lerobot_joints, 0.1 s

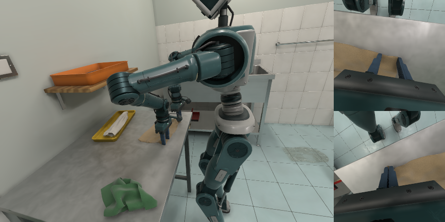R joints 80 30 -122 124 64 -64 -67, 263 -98 850, -7 2 -100, 20 98 1, 2. L joints 83 29 -127 119 62 -59 -88, 302 110 834, 0 0 -100, 14 99 0, 42. Torso joints 472. Base. Camera 66 767 1330, 28 -86 -42, -96 -26 -10
{"right_j1.pos": 80.3, "right_j2.pos": 29.9, "right_j3.pos": -122.0, "right_j4.pos": 123.8, "right_j5.pos": 64.4, "right_j6.pos": -63.6, "right_j7.pos": -67.5, "right_grip.pos": 2, "left_j1.pos": 83.4, "left_j2.pos": 28.5, "left_j3.pos": -126.8, "left_j4.pos": 118.6, "left_j5.pos": 62.3, "left_j6.pos": -59.1, "left_j7.pos": -88.0, "left_grip.pos": 38, "t1.pos": 472.2, "forward.pos": 0.0, "left.pos": 0.0, "turn_left.pos": 0.0}

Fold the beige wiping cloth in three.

{"right_j1.pos": 80.3, "right_j2.pos": 29.9, "right_j3.pos": -122.0, "right_j4.pos": 123.8, "right_j5.pos": 64.5, "right_j6.pos": -63.7, "right_j7.pos": -67.5, "right_grip.pos": 1, "left_j1.pos": 83.2, "left_j2.pos": 28.4, "left_j3.pos": -126.9, "left_j4.pos": 118.4, "left_j5.pos": 62.3, "left_j6.pos": -58.9, "left_j7.pos": -88.1, "left_grip.pos": 38, "t1.pos": 471.8, "forward.pos": 0.0, "left.pos": 0.0, "turn_left.pos": 0.0}
